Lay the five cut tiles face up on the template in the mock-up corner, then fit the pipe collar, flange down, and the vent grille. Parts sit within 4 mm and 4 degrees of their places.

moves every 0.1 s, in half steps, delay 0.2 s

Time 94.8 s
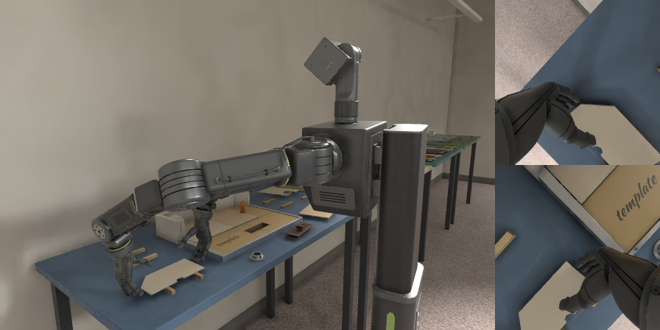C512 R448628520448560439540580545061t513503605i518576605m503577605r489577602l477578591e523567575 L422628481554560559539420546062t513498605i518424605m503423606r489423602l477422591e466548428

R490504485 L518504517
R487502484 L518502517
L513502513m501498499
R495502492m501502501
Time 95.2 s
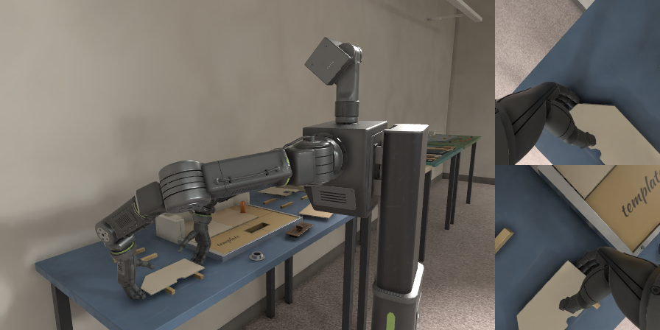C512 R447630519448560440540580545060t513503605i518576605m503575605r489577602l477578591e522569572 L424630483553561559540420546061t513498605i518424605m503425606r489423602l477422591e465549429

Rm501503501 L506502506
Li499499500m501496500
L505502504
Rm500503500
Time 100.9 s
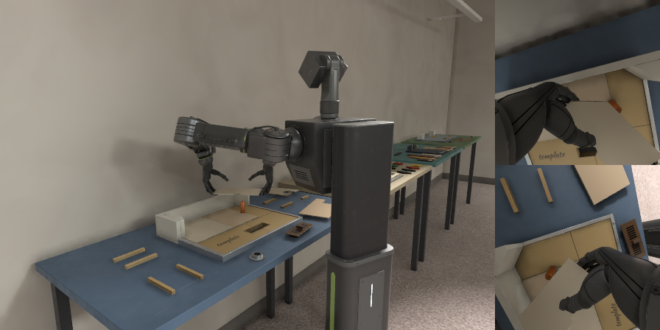C512 R507601628422560518558580485061t513503605i517576605m504577606r490577603l477578591e587540659 L470601630577560481559420487062t513498605i517423605m503424606r490423602l477422591e448534560

R606510492502558496500e517440497 L633510574504556500500r500502500
R605512491502560496500e512450495 L638512573504558500500e579500621
R591524491500554496500e504468496 L626522562504554500500e580510609
R574540494502546496500e494484495 L609538551504544500500e574522594
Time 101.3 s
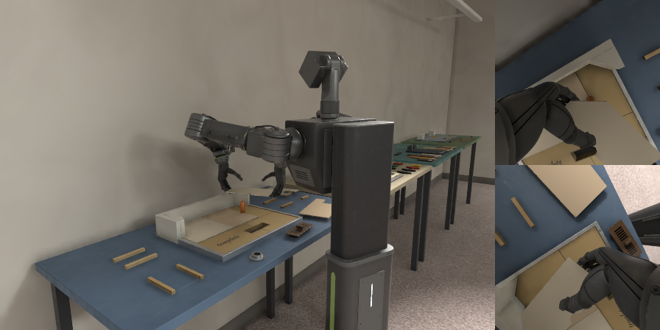C512 R520602627428560536554580474061t513503605i518576605m504577606r490577603l477578591e591532660 L484602639571561464554420473062t513498605i517423605m503424606r490423602l477422591e455532576

R551562496499532497500e484510497 L574560534503530499500r500501499e557540566
R528576498501518498500e479534498 L542576519503516499500e535548546
R513578497i499500500e479550501 L517580506
R504570497e480552499 L504572500
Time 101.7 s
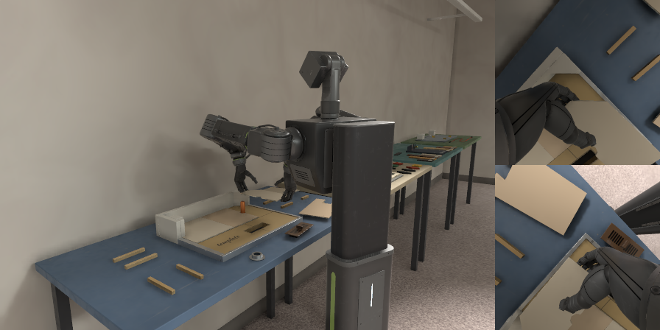C512 R534609627442561555545580460061t513503605i518576605m504577606r490577603l477578591e590529659 L503609648558561446544421457062t513498605i517423605m503424606r490424602l477422591e467534591

R502548496 L502550496
Lr499500501
hold
Ri500499500
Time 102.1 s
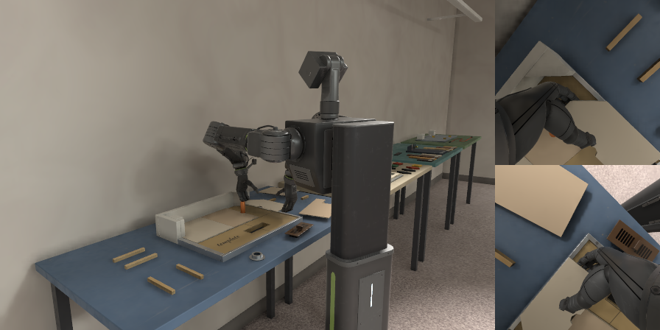C512 R535620627444561556545579459062t513503605i517577605m504577606r490577603l477578591e587536659 L504620648558561446543421456062t513498605i517423605m503424606r490424601l477422591e470542595

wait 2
Lr501501500
hold
R501498498 L500498500
hold
Ri501499500
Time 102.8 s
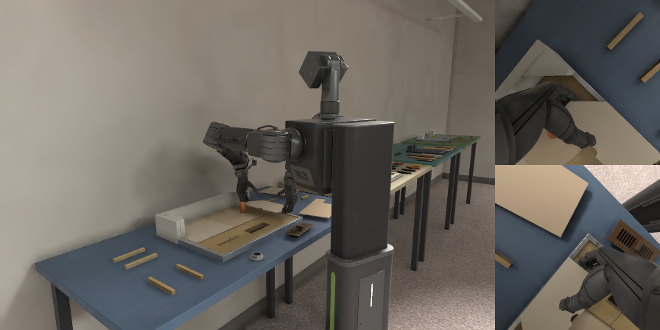C512 R535620627444561556545579459061t513503605i517576605m504577606r490577603l477578591e587537659 L504620648558561446543421456062t513498605i517423605m503424606r489423602l477422591e470542595

L501498498
hold
hold
R501514498498500499500 L501512498502500501500
R502528496497500496500 L501526498504500502500
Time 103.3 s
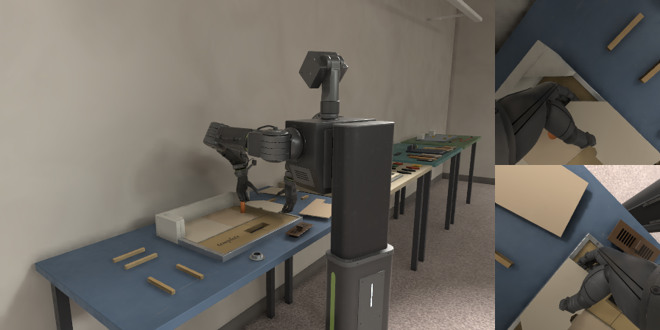C512 R535620627443561556545579459061t513503605i518576605m504577606r490577603l477578591e587537659 L504620648558561446543421456062t513498605i517423605m503424606r490423602l477422591e470542595

R504532493491500491500e501530503 L497532501510502507500
R507524490487500485500i499500501e509536504 L494526504515502514500
R511514487484500479500 L490514506522502520500
R514508485482498478500i499500500 L489506508523500520500
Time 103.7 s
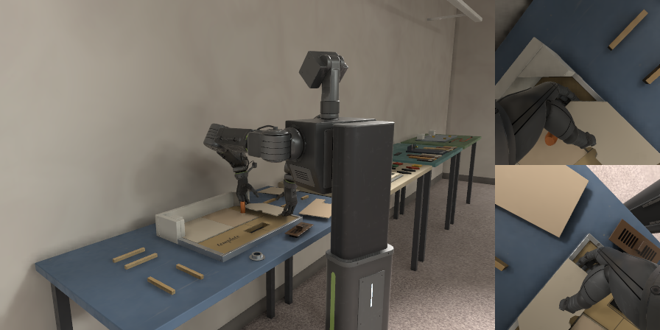C512 R535624627445564554547577457061t513503605i518576605m504577606r490577603l477578591e586540659 L503624649556564447544423454062t513498605i517423605m503424606r490423602l477422591e470544595

R511504487486498482500 L493502505517500515500
Lr500500499
R502500496496500496500
hold
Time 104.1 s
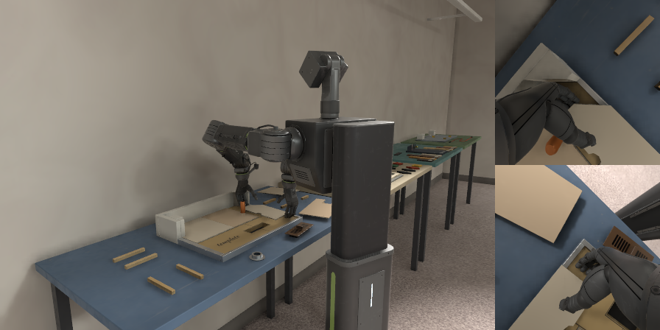C512 R537626625452574548555568451061t513503605i517576605m504577606r490577603l477578591e587543659 L501626650549574455551433446062t513498605i517423605m503423606r490423602l477422591e469541594

Lr500500501
L501498498i501500500m500500499r500500501
L501484498
L501460498
R490498502502502501500 L501430498
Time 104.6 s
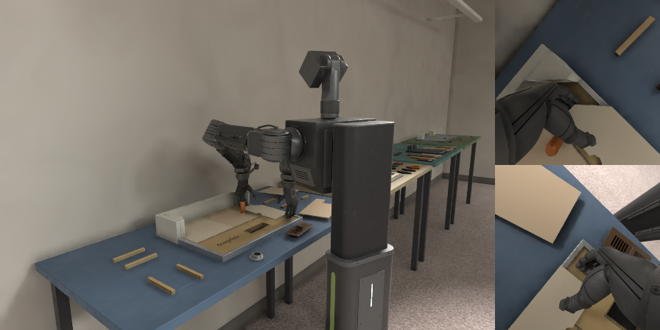C512 R537626625453575547556566450061t513503605i517576605m504577606r490577603l477578591e587543659 L501626650549575455552434445062t513498605i517424605m503424606r490423602l477422591e469540594

R469498509505506503500 L501406498
R452498516508508502500 L495398491
R447498525 L482402482
R451498532504504502500 L463420466e471450455
